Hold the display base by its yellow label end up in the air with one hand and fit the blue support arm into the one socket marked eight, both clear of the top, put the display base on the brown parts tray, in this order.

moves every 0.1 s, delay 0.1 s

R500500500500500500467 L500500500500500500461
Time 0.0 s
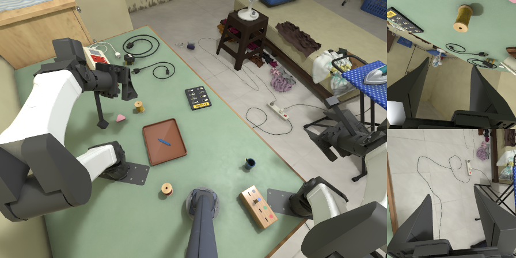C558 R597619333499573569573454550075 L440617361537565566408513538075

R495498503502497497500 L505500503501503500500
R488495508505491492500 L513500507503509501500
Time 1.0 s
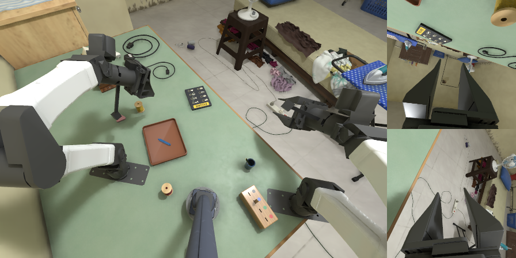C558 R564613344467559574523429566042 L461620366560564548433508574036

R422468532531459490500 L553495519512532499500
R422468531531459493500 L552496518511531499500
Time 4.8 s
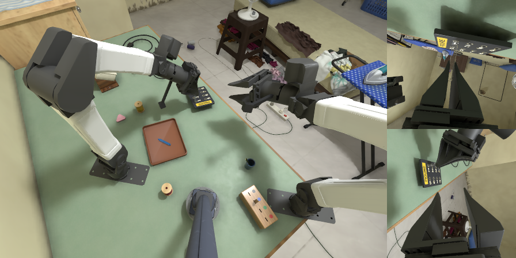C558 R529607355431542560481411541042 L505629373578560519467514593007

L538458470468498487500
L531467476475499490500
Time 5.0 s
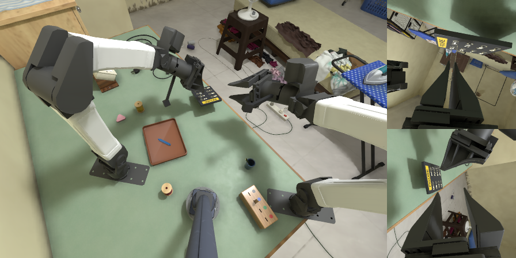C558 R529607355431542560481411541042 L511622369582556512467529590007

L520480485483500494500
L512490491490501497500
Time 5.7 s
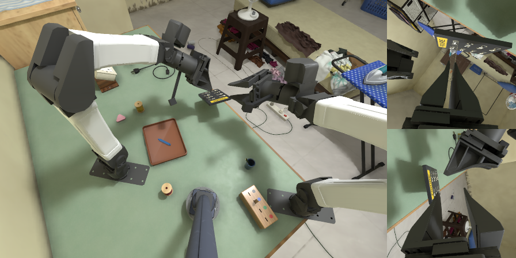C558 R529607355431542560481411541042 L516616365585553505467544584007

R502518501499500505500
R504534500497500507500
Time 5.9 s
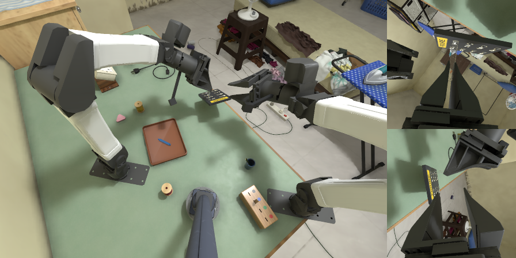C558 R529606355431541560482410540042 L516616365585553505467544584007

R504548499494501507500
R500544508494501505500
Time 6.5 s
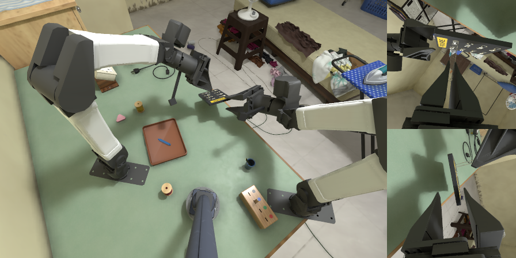C558 R528625358431545556485415550042 L516616365585553505467544584007

R489503527505501501500
R493501519503501501500
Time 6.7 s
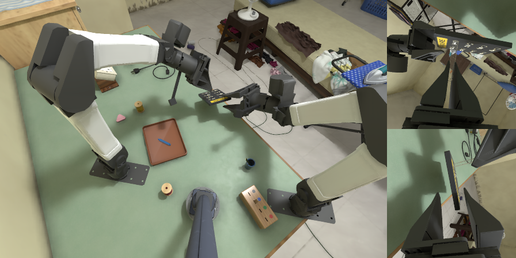C558 R527627362430544557486414549042 L516616365585553505467544584007

hold
hold
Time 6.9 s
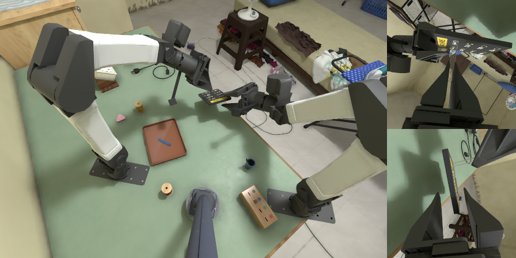C558 R526628364430544557486414548042 L516616365585553505467544584007

hold
hold
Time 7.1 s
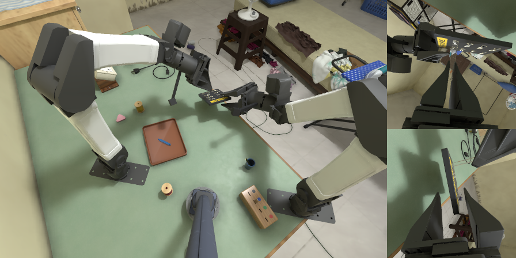C558 R526628364430544557486414548042 L516616365585553505467544584007

hold
R498496507502501501460
R498496507502501501460
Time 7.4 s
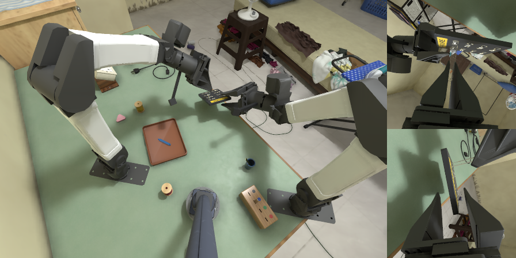C558 R526627364430543557486414548042 L516616365585553505467544584007

R498497507502501501465
R498497506
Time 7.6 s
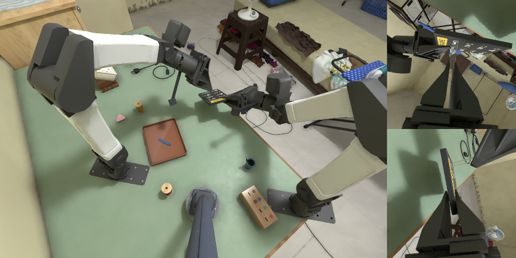C558 R526627365430543558486413548008 L516617365585553505467544583007

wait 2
L506493500499502497517
hold
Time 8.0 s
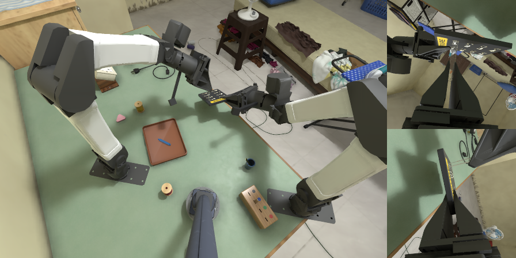C558 R526627365430543558486413548007 L516617365585553505467544583007

hold
hold
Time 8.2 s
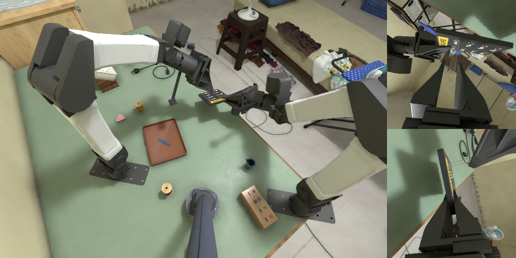C558 R526627365430543558486413548007 L516616365585553504468545584024

hold
hold
R500491501499498501500 L483504492500502506506
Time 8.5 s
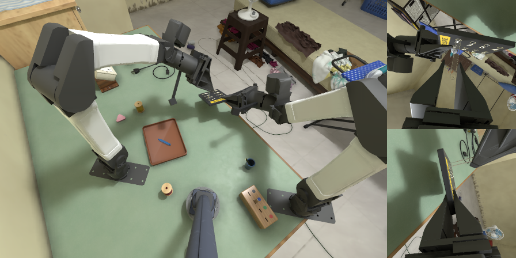C558 R526627365430543558486413548007 L516616365585552504469545584024

R501484498496495502500 L461511483502504515500
R497475494491493504500 L440510474506508524500
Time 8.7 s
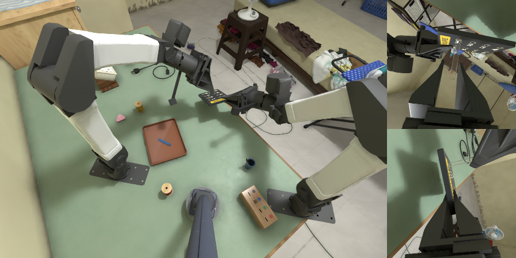C558 R526627365430543558486413548007 L516616365585553504468545584030

R490464491488492505500 L427505468511513531500
R485455491488491506500 L425503465514518535500
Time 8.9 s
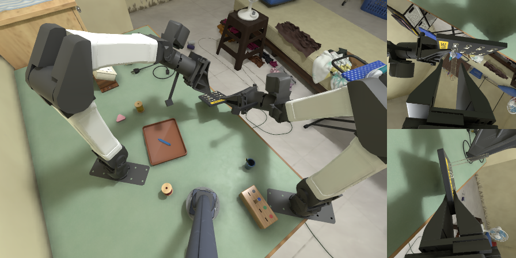C558 R526628364430546555485416552007 L511618363581558502467542585030

R481453491487492506500 L428505465514523538500
R479461491485492505500 L432510466514526540500
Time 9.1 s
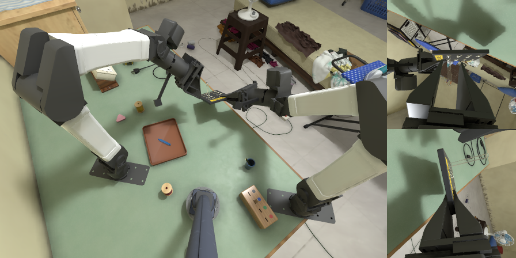C558 R525623364428548550485418556007 L501618358573568502467533589030

R476471488482492505500 L435515466514529542500
R475475487481492504500 L438515466514531542500
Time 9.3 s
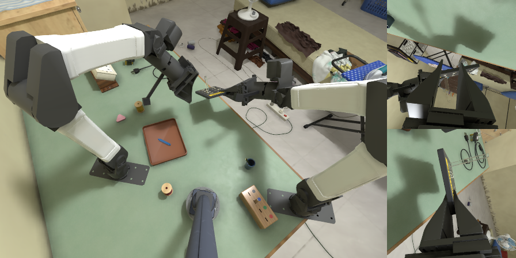C558 R523617364426548546485420559007 L493619354561579500471522593030

R475476488480492504500 L440513470515533541500
R474477491480492504500 L442513472515535540500
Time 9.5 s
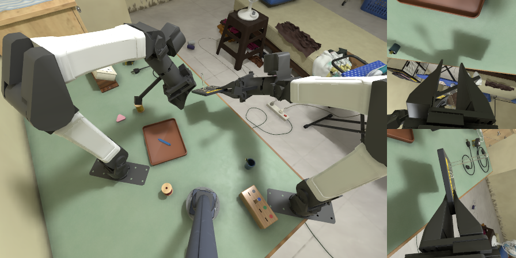C558 R519614363424551540483424563007 L487621348546589497481513597030

R473480493480492504500 L444514473515536540500
R473484494480493504500 L449517471515537539500
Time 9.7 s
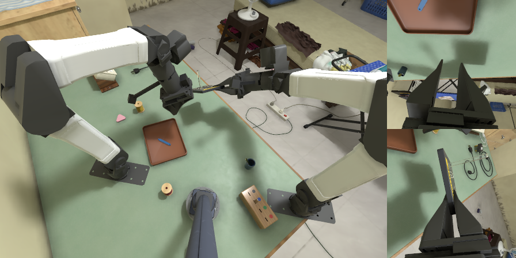C558 R516610362422552535482428567007 L481623344530595497495504600030

R473488495482493504500 L457519470514537537500
R478490497486494504500 L468522473511532531500
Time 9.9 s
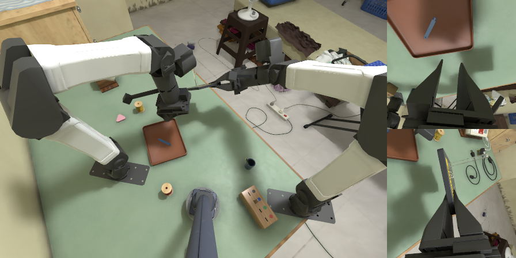C558 R512607363421554528480433572007 L475626339512599499513499599030

R483492499 L479522479509525524500
L489516488506515516500
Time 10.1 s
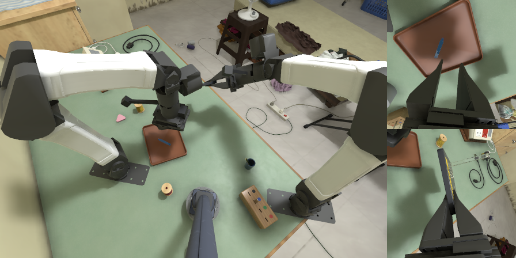C558 R509606362420555523479438575007 L470629333496600503531499595030

R493494499496497503500 L495511495504508509500
hold
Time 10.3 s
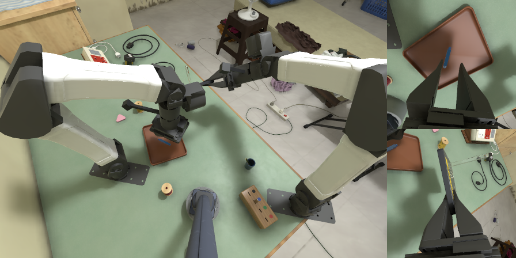C558 R508606363419555520478440577007 L468632329487599506542500591030

L499504502502500502500
R495494500499498503500
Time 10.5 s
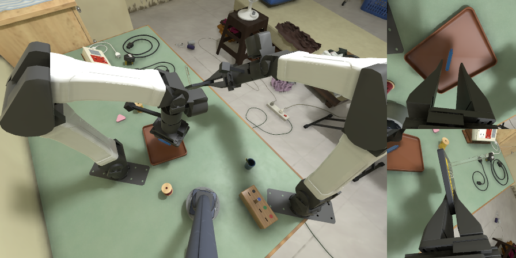C558 R508606362419556519478441578007 L468633329484598507544500590030

hold
hold
L504517501503500500496
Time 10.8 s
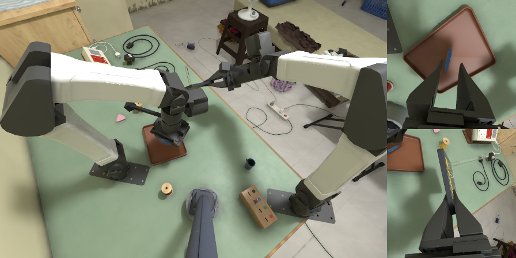C558 R508606362419556519478441578007 L468633329484598508544500590030

L509530501504500500500
L508539500
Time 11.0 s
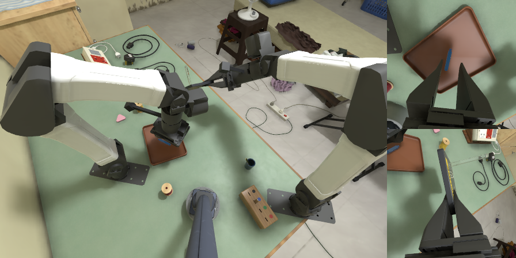C558 R508606362419556519478441578007 L468633329485598508544500590028

L504539499503500501500
L501530500503500501500
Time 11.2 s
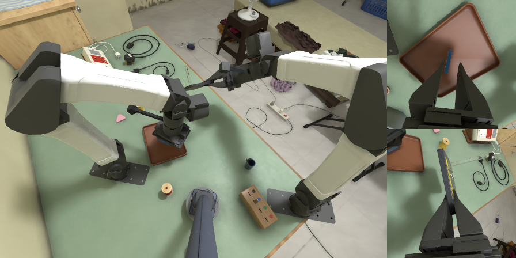C558 R508606362419556519478441578007 L469638329483598509545500589026

L500521501
L500513501502500501500
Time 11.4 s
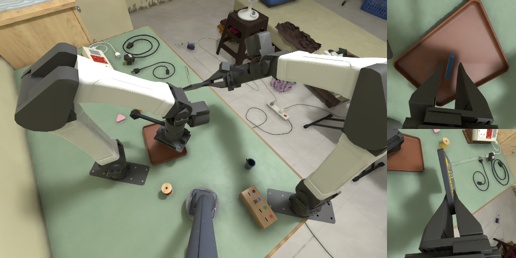C558 R508606362419556519478441578007 L468643328482598509545500589026

L499508501
L498506501
